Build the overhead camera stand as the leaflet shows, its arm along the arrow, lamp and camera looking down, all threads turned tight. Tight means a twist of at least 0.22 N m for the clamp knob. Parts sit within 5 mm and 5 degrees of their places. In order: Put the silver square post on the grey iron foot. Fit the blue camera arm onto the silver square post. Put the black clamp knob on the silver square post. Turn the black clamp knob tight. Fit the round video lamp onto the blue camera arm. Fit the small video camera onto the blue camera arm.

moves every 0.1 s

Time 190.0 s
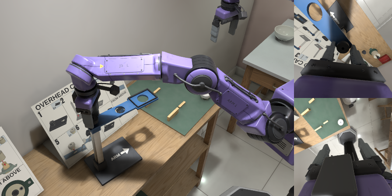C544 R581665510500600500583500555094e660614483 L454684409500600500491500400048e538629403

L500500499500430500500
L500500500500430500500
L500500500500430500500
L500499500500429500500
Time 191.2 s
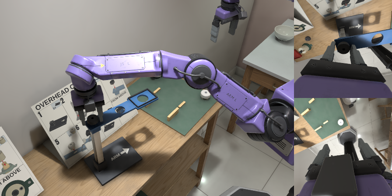C544 R581665510500600500584500555094e660615483 L454684409500600500595500530048e537631411

L500500500500500500460
L501500500500500500460
L500500500500500500490
L500500500500504500490
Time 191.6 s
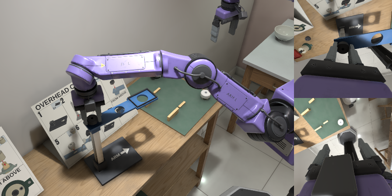C544 R581665510500600500584500555094e660615483 L454684409500600500595500530036e538631411

L500500500500523500490
L500500499500545500500
L500500499500562500500
L500500499500569500500
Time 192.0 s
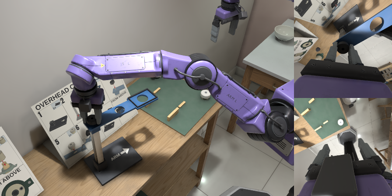C544 R581665510500600500583500555094e660615483 L454684409500600499598500480036e538631409

L500500500500570500500
L500500500501571500500e500497493
L499500500501571500500
L499500500501571500500
